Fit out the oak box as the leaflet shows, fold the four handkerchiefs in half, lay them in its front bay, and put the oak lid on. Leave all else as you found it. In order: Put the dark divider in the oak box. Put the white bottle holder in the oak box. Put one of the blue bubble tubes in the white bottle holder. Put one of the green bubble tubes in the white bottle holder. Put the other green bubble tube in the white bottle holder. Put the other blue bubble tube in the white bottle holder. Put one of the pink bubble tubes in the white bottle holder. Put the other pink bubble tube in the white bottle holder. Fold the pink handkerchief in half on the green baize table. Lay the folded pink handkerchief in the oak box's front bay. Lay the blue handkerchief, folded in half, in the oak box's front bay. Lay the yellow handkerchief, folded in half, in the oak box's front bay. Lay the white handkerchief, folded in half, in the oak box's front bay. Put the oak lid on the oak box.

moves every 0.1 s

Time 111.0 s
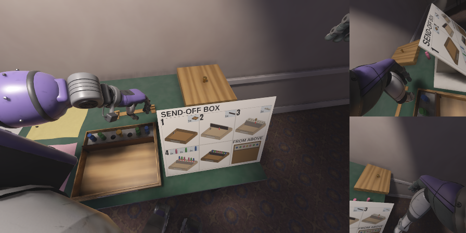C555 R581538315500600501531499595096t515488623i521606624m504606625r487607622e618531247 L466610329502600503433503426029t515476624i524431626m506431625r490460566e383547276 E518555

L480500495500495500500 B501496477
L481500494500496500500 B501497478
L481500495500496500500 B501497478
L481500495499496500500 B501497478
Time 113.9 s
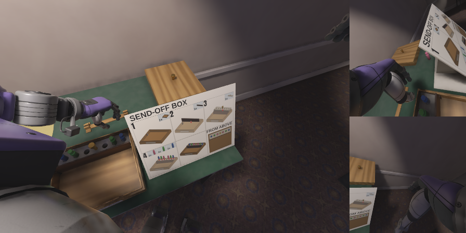C555 R581538315500600501531499595096t515488623i521606624m504606625r487607622e618531246 L440610320501600503451503413029t515476624i524431626m506431625r490460566e380514266 E518555

Le496510492
Le496509492
Le496509492
L500501503500504500500t500502500i500498499m500498500
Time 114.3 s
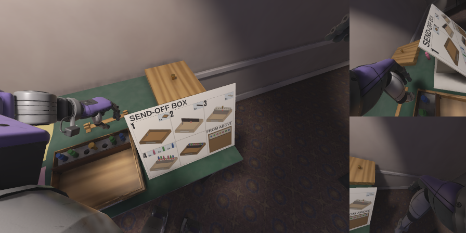C555 R581538315500600501531499595096t515488623i521606624m504606625r487607622e618531246 L440610320501600503450504413029t515476624i524431626m506431625r490460566e378518263 E518555

L502502509499509500500
L503502514499514501500
L504503516499516501500
L504502517500517501500e505500518
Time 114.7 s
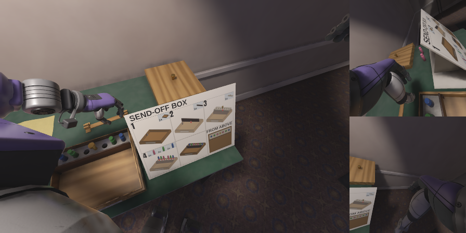C555 R581538315500600501531499595096t515488623i521606624m504606625r487607622e618531246 L441611326501600502434502425033t515477624i524429625m506429625r490460566e379518268 E518555

L504502517500516500500e507501520
L504502517500516500500e505503517
L503503517500516501500e503514513
L504502518500517500500e499528506
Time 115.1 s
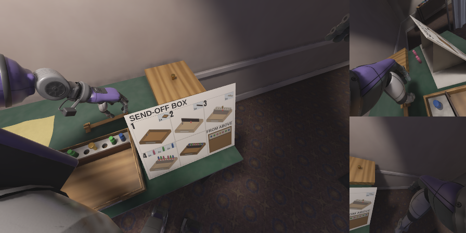C555 R581538315500600501531499595096t515488623i521606624m504606625r487607622e618531246 L443612333500600501418501442033t515477624i524429625m506429625r490460566e381521275 E518555

L505502517499517500500e499536503
L506501516500518500500
L506503514500518500500
L511503515500516500500
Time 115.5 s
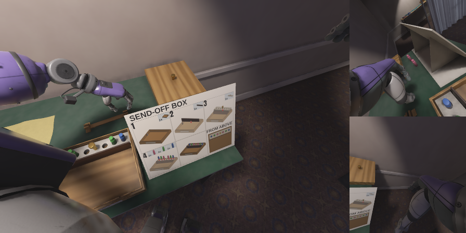C555 R581538315500600501531499595096t515488623i521606624m504606625r487607622e618531246 L445613340501600500406501465033t515477624i524429625m506429625r490460566e382537277 E518555

L518506515499514501500
L527509514500511501500
L537511512500508501500
L543512510500506500500
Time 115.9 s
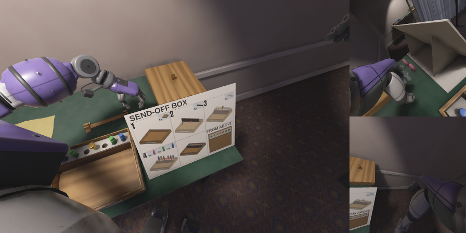C555 R581538315500600501531499595096t515488623i521606624m504606625r487607622e618531246 L458617345500600499402500480033t515477624i524429625m506429625r490460566e390557284 E518555

L544512509500505500500
L545513508501505500500
L544512509501505500500
L539512508500505500500
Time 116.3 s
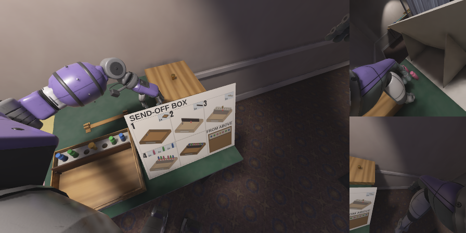C555 R581538315500600501531499595096t515488623i521606624m504606625r487607622e618531246 L476622349500600500401500487033t515477624i524429625m506429625r490460566e403570292 E518555

L533511505500505500500
L527511503
L522510501
L520511500
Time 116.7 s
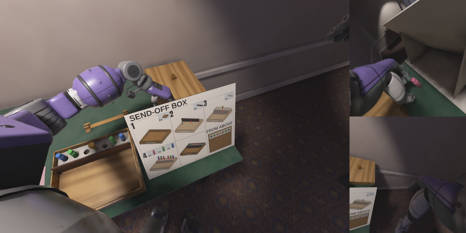C555 R581538315500600501531499595096t515488623i521606624m504606625r487607622e618531246 L487627350500600499400500491033t515477624i524429625m506429625r490460566e413575297 E518555

L519512500
L518513499
L518512499
L516511499
